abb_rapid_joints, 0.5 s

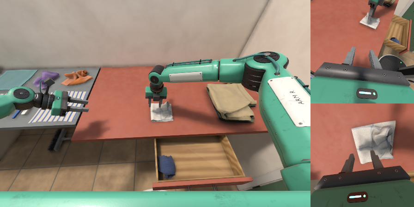R joints 92 15 -109 84 95 -68 67, 612 3 895, 0 6 -100, 2 -100 -6, 47. L joints 83 85 -98 113 135 -40 -68, 520 333 993, 32 -76 -57, -92 -39 0, 41. Torso joints 653. Base. Head 0 48. Camera 134 2 1442, 67 0 -75, 0 -100 0
T_ROB_R: MoveAbsJ [91.9,14.6,-109.1,84.2,95.4,-68.2,66.8], vmax, fine, tool0;
T_ROB_R: g_MoveTo 47.3;
T_ROB_L: MoveAbsJ [82.6,84.7,-97.7,113.1,134.7,-40.1,-67.9], vmax, fine, tool0;
T_ROB_L: g_MoveTo 40.8;
Set_torso [652.9];
Set_base [0.0,0.0,0.0];
Set_head [-0.1,48.1];

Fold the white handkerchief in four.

T_ROB_R: MoveAbsJ [89.9,7.8,-112.9,78.2,93.4,-70.2,68.6], vmax, fine, tool0;
T_ROB_L: MoveAbsJ [82.3,84.5,-97.9,113.0,134.8,-39.7,-68.3], vmax, fine, tool0;
Set_torso [656.4];
Set_base [0.0,0.1,0.0];
Set_head [-0.2,48.1];
